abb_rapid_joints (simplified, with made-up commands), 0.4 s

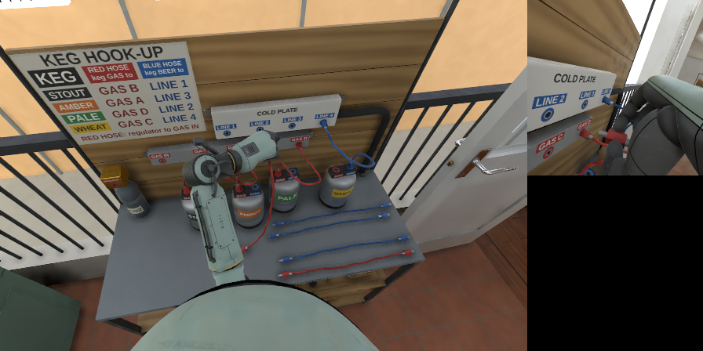R joints -14 15 115 -61 -87 65, 658 -63 389, 50 -33 -80, 26 -82 51, 5, tips 21 39 128, 24 71 130, 8 54 75, -14 52 68. Torso joints 698. Base. Camera 105 -7 953, 63 -5 -78, -9 -100 0
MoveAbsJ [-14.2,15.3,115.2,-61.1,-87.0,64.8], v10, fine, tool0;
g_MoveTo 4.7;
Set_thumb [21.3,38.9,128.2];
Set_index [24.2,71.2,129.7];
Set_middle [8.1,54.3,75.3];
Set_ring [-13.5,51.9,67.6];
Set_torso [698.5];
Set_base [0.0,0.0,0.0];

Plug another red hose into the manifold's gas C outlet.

MoveAbsJ [-13.7,23.9,92.3,-75.5,-86.7,81.1], v300, fine, tool0;
g_MoveTo 0.0;
Set_thumb [23.6,50.9,122.9];
Set_index [25.8,60.6,124.5];
Set_middle [8.1,53.5,75.9];
Set_base [-0.1,0.0,0.0];
